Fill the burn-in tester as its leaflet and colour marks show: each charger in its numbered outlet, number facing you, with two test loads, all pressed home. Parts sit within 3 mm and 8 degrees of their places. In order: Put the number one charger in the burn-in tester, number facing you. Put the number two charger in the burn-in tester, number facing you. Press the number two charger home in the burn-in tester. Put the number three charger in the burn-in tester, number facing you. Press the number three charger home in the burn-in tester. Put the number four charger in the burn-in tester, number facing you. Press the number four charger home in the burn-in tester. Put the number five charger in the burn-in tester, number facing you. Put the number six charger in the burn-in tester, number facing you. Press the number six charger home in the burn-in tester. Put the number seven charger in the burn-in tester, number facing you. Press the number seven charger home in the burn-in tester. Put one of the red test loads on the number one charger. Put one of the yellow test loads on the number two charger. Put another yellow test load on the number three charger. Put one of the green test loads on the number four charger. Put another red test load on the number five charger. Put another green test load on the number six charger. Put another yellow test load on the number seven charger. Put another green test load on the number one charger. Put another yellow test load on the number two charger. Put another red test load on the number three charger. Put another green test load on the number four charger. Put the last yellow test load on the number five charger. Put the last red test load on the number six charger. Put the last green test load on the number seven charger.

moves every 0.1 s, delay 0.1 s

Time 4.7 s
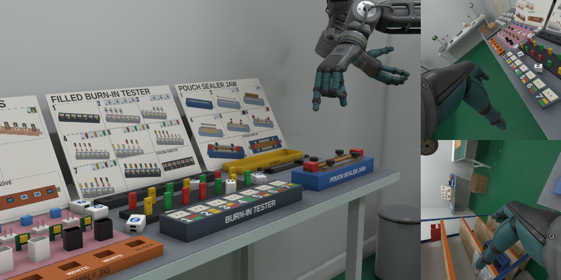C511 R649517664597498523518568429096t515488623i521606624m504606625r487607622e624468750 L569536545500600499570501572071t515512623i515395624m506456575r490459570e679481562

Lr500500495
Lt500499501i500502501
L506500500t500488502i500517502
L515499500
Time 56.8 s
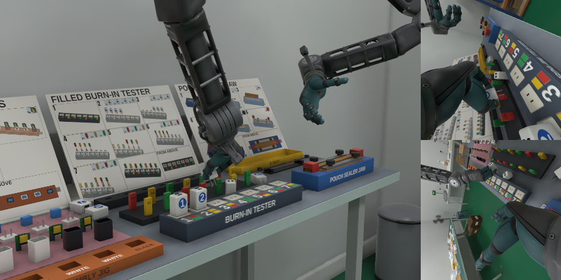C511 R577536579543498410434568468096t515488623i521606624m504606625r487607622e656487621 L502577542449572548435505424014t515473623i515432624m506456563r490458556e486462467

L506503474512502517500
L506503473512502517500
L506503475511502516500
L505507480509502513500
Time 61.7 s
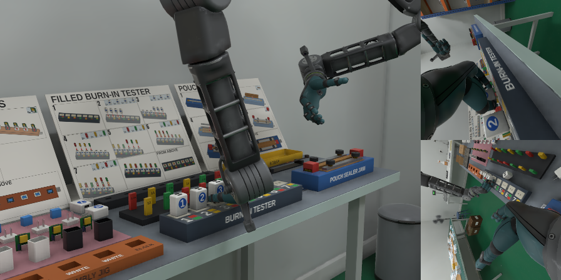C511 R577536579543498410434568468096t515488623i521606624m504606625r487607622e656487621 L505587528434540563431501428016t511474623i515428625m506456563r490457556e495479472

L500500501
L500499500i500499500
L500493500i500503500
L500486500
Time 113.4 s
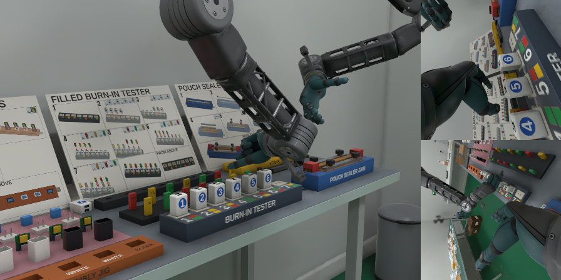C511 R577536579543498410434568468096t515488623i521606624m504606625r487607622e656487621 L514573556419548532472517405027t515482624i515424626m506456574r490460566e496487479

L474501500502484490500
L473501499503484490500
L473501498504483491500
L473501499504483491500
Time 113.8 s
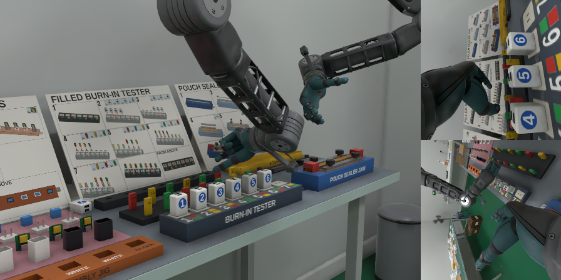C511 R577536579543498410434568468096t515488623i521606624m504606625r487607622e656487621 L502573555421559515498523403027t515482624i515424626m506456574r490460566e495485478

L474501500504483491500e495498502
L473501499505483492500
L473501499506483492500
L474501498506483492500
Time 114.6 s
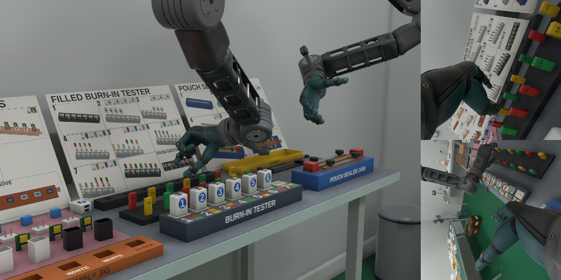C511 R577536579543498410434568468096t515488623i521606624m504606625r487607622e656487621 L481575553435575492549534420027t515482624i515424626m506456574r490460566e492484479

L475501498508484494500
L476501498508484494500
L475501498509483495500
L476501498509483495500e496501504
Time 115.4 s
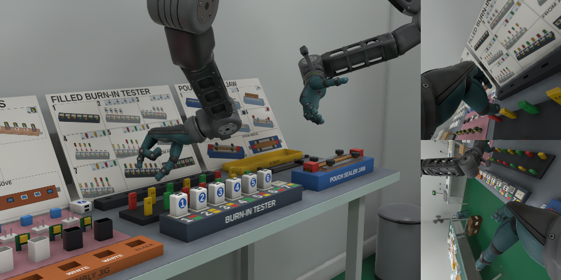C511 R577536579543498410434568468096t515488623i521606624m504606625r487607622e656487621 L461576551454588487585540466027t515482624i515424626m506456574r490460566e490484480

L479501498510484496500
L479501498510484497500
L479501497510484497500
L479501497511484497500
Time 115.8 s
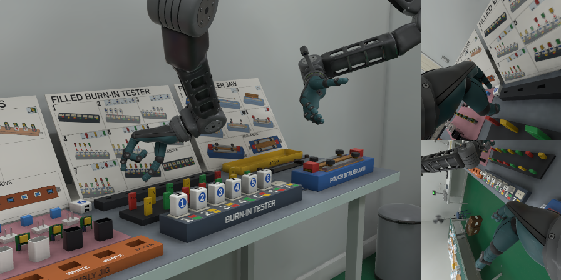C511 R577536579543498410434568468096t515488623i521606624m504606625r487607622e656487621 L452577550461592491592539492027t515482624i515424626m506456574r490460566e490485481

L480500497511484497500
L480501498511484497500
L480501498511484497500e496501504
L480501497511484498500
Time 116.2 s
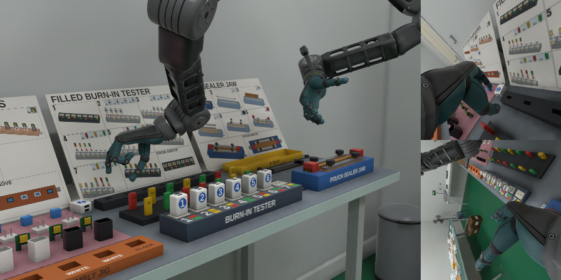C511 R577536579543498410434568468096t515488623i521606624m504606625r487607622e656487621 L445577549466594497592534516027t515482624i515424626m506456574r490460566e489486483

L480501497511485498500
L481502497512485497500
L481501497512485498500
L481501497512484498500
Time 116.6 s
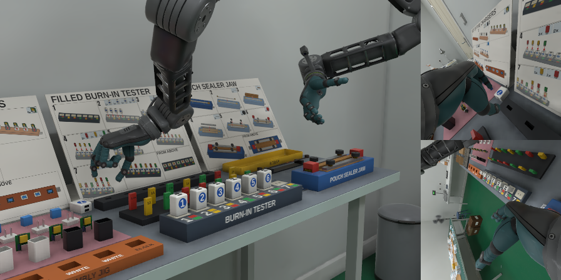C511 R577536579543498410434568468096t515488623i521606624m504606625r487607622e656487621 L436578548468595507586525545027t515482624i515424626m506456574r490460566e489486484

L482501497512484498500
L481501497512485498500
L481501497511485498500
L481501497511485498500
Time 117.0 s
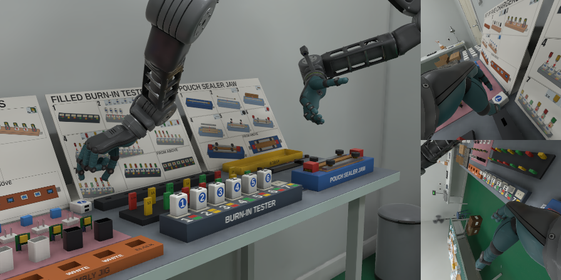C511 R577536579543498410434568468096t515488623i521606624m504606625r487607622e656487621 L429578547469594515576515564027t515482624i515424626m506456574r490460566e489488485

L482503497512485498500e497501505
L483509497511486498500
L485516498509488499500
L492521499506493499500
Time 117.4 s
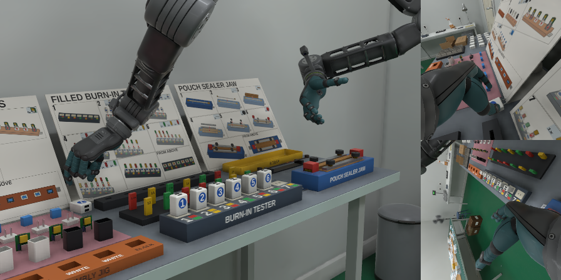C511 R577536579543498410434568468096t515488623i521606624m504606625r487607622e656487621 L422583547467591524560501580027t515482624i515424626m506456574r490460566e488490488

L498521499
L500513499
L500505500
hold
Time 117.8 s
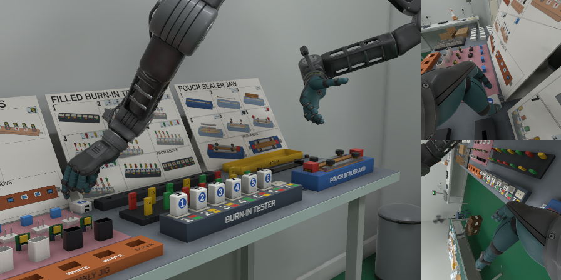C511 R577536579543498410434568468096t515488623i521606624m504606625r487607622e656487621 L421588547467591525560500580027t515482624i515424626m506456574r490460566e489492491

hold
L500506502500500501500
L500513504i500501499
L500517504t501490499i501511498m500500499r500500499
L500515501t500497500i500503500m500501500r500501500
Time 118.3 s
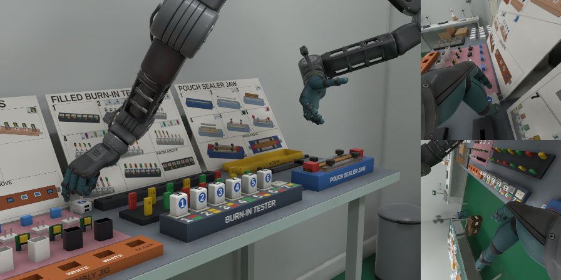C511 R577536579543498410434568468096t515488623i521606624m504606625r487607622e656487621 L421592548467591525560500580024t515481624i515427625m506456574r490460566e490495494

L499509499t501485498i501514498m500500499r500500499
L500504500t501483496i502517496m500500497r500500497
Lt500490498i501510498m500500497
Lt501487497i502512497m500500497r500500497
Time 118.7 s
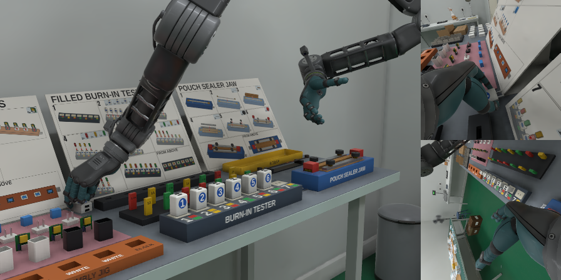C511 R577536579543498410434568468096t515488623i521606624m504606625r487607622e656487621 L421594548467591525560500580015t515475624i516432625m506457572r490460564e491496496

Lt502474492i503526491m500500497r500500497
Lt504459482i506539481m500500497
Lt505458480i507541479m500500497r500500497
Lt505456478i508541478m500500497r500499497
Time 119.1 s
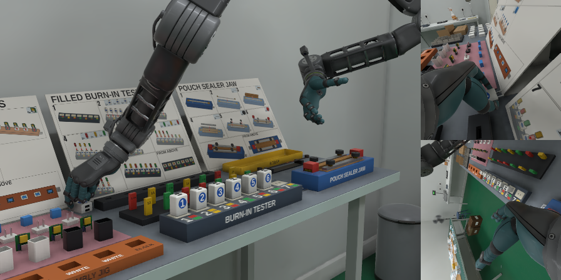C511 R577536579543498410434568468096t515488623i521606624m504606625r487607622e656487621 L421594548467591525560500580014t515474624i516433625m506457568r490460560e491496496

Lt506457479i508542478m500500497
Lm500500497r500499498
Li508543477r500499498
hold
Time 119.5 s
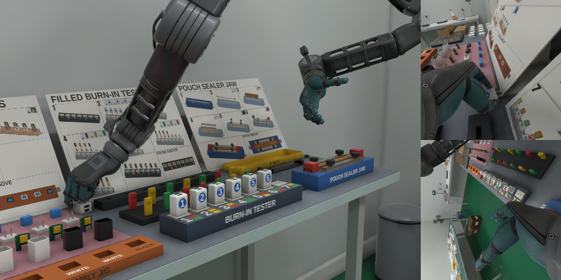C511 R577536579543498410434568468096t515488623i521606624m504606625r487607622e656487621 L421594548466591525560500580013t515473624i515432625m506457565r490459558e491496496

L500498500t505458479m500499499r500499499
L501489500
L501479500499501500500e494489487
L506473501497506501500e493485482
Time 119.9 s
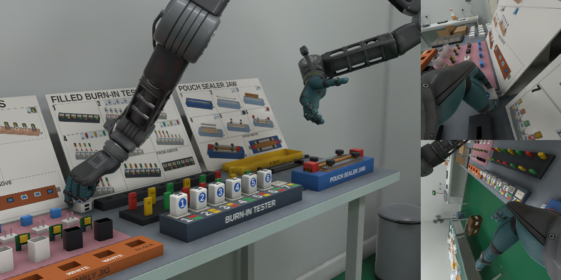C511 R577536579543498410434568468096t515488623i521606624m504606625r487607622e656487621 L422590548467591524560501580012t516472623i515432625m506456563r490457556e490494493

L511472502494511501500
L517481503492515500500t504462481m500499499r500499499
L519491504491517500500
L520497505491517500500
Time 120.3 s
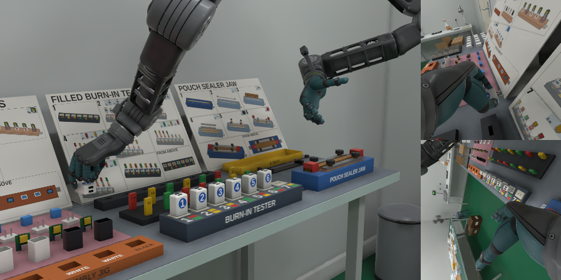C511 R577536579543498410434568468096t515488623i521606624m504606625r487607622e656487621 L428582549470593521574509566011t515470623i515433624m506455563r490457556e489489486

L521498505491517500500
L520497504491518500500
L520497504491518500500
L521497504491518501500
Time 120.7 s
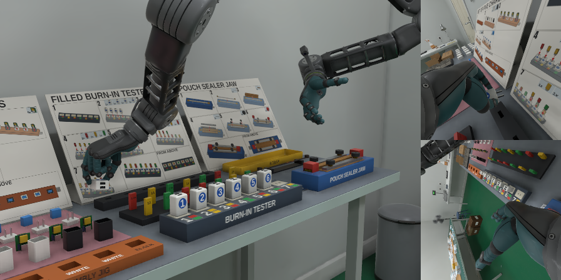C511 R577536579543498410434568468096t515488623i521606624m504606625r487607622e656487621 L435581550474595516587516547011t515470623i515433624m506455563r490456555e489486483

L522497505491518501500
L523497505491517501500e497493495
L522496504491517501500
L522496505492517501500
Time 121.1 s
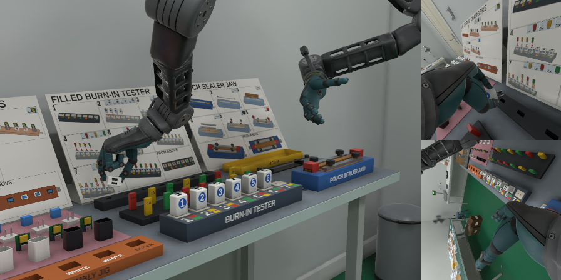C511 R577536579543498410434568468096t515488623i521606624m504606625r487607622e656487621 L445580552476597508596522518011t514470623i515433624m506455563r490456555e488483481

L523497505492518501500
L523497505491518502500
L524497505491518502500
L525497505492517502500
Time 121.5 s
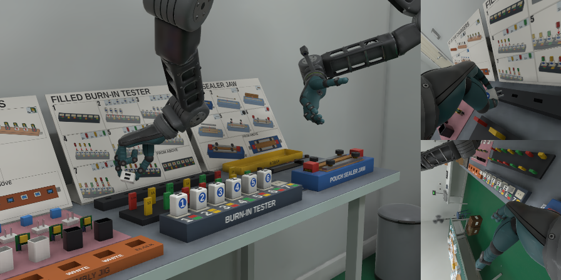C511 R577536579543498410434568468096t515488623i521606624m504606625r487607622e656487621 L455578554475597502596525490011t514470623i515433624m506455563r490456555e489482479

L524497504492517503500
L525496505492518503500
L526496505492518503500
L526496505492517503500
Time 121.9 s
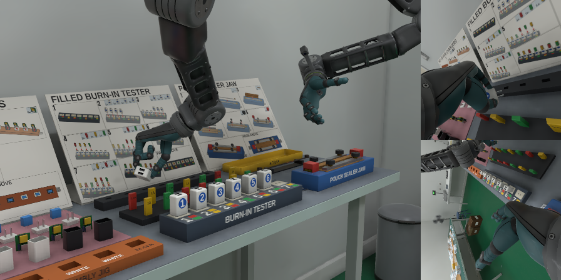C511 R577536579543498410434568468096t515488623i521606624m504606625r487607622e656487621 L464577556472596498591526467011t514470623i515433624m506455563r490456555e489481477

L526497505492517503500
L527497505493518504500t507462481e499498500
L527497505493518504500
L527496505493518505500
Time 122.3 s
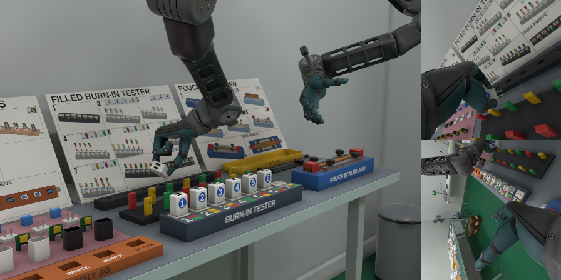C511 R577536579543498410434568468096t515488623i521606624m504606625r487607622e656487621 L476575558465593495576525440011t514470623i515433624m506455563r490456555e489480477

L528497505493518505500
L528497504494517505500
L528496504494517505500
L528496505494518506500
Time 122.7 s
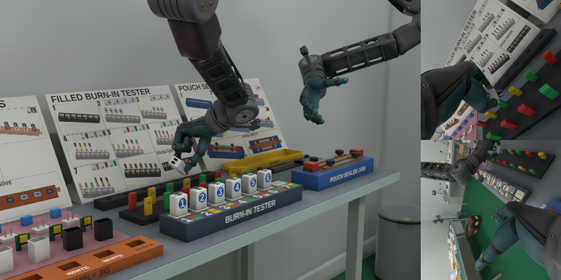C511 R577536579543498410434568468096t515488623i521606624m504606625r487607622e656487621 L488574560456590496556523420011t515470623i515433624m506455563r490456555e491481476

L528497505494518507500
L529497504495518507500
L529497504495517507500
L528497504496517507500
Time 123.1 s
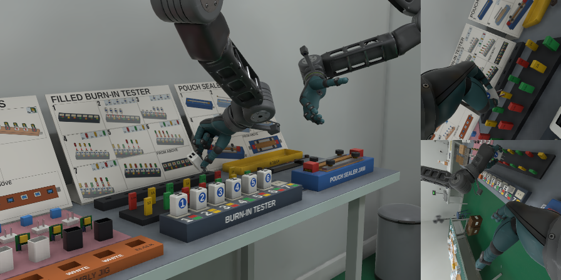C511 R577536579543498410434568468096t515488623i521606624m504606625r487607622e656487621 L499572562447585501531521407011t515470623i515433624m506455563r490456555e493482476

L528497504496517508500
L528497503496518508500e501504503
L528497503497518508500
L527497504498517509500
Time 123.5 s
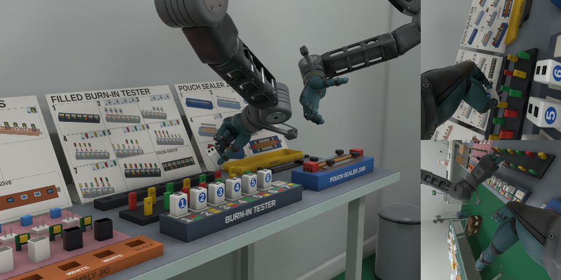C511 R577536579543498410434568468096t515488623i521606624m504606625r487607622e656487621 L509571564440579509508518402011t515470623i515433624m506455563r490456555e493484477

L527497503498517510500
L528497503498517510500
L526497503498517510500
L526498503499516510500
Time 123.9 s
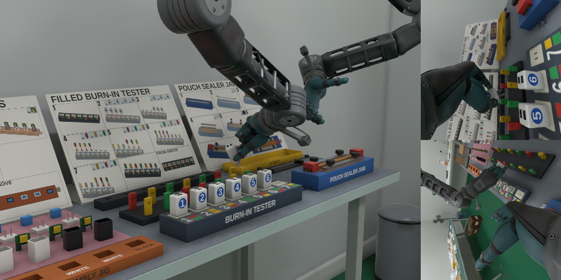C511 R577536579543498410434568468096t515488623i521606624m504606625r487607622e656487621 L522569566432569525478513403011t515470623i515433624m506455563r490456555e496486478

L526498502500516510500
L525498502501516511500
L525498502501516511500
L524498503502516512500
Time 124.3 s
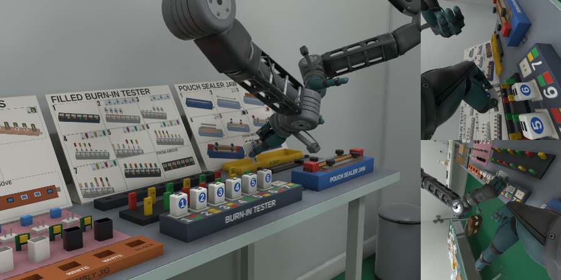C511 R577536579543498410434568468096t515488623i521606624m504606625r487607622e656487621 L532568568430558541455508411011t515470623i515432624m506455563r490456555e497488479

L524498502502516512500
L523501502503515512500e501508509
L522506502503514511500
L517520503502511509500
